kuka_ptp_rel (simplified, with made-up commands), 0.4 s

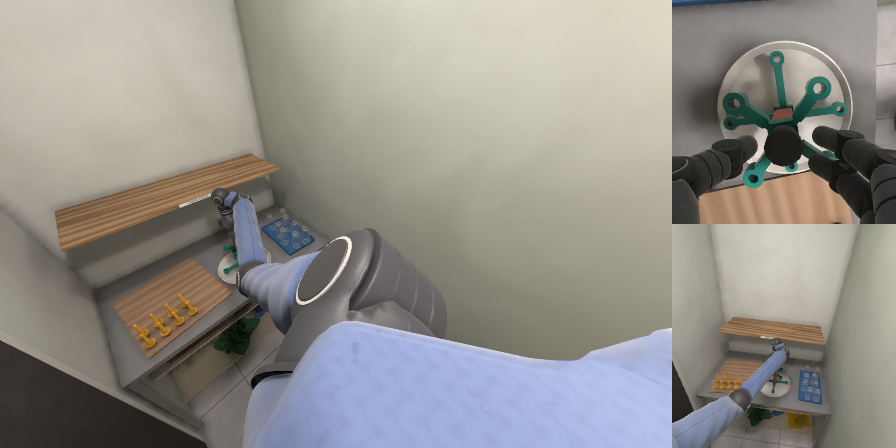R joints 42 22 52 58 -67 -112 -128, 765 -811 977, 1 -1 -100, -76 64 -1, 52, tips 0 -38 176, 15 37 178, -15 36 178. Torso joints 932. Base. Head -77 38. Camera 77 -94 1760, 18 -76 -62, -97 -23 0

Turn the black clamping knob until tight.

PTP_REL {A1 -0.12, A2 0.03, A3 -0.11, A4 -0.07, A5 -0.01, A6 0.21, A7 0.10}
GRIP(41.1)
SET_thumb({thumb_x 0.0, thumb_y 5.8, thumb_z 0.0})
SET_index({index_x 0.0, index_y -6.1, index_z -0.2})
SET_middle({middle_x 0.0, middle_y -7.2, middle_z 0.1})
